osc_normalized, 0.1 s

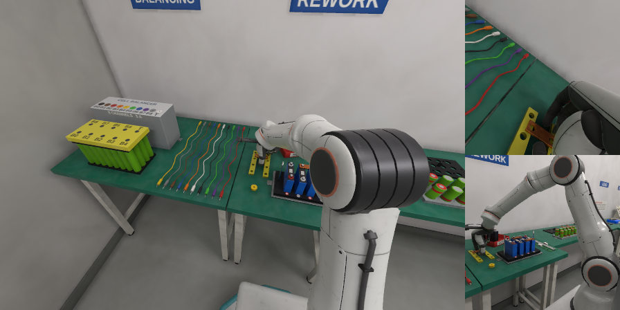R 708 178 1, 6 0 -100, 100 -4 7, 17, tips 24 39 155, 24 94 157, 9 61 105, -14 57 94, -30 55 85. Base. Camera 23 176 626, 72 16 -67, 22 -98 0

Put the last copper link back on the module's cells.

[0.000, 0.000, 0.000, 0.000, 0.000, 0.000, 0.75, 0.000, 0.000, 0.000, 0.000, 0.000, 0.000, 0.000, 0.000, 0.000, 0.000, 0.000, 0.000, 0.000, 0.000, 0.000, 0.000, 0.000, 0.000]
